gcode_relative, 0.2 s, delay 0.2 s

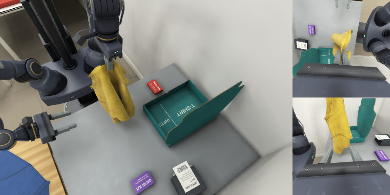R 459 -105 283, 0 94 -34, 100 0 0, 55. L 449 112 478, 0 -14 -99, -100 0 0, 4. Base. Camera 887 -8 985, -43 27 -86, 53 85 0

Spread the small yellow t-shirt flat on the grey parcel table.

T2 G91 G1 X0.0 Y0.0 Z0.0 A0.0 B0.0 C0.0 S2.1
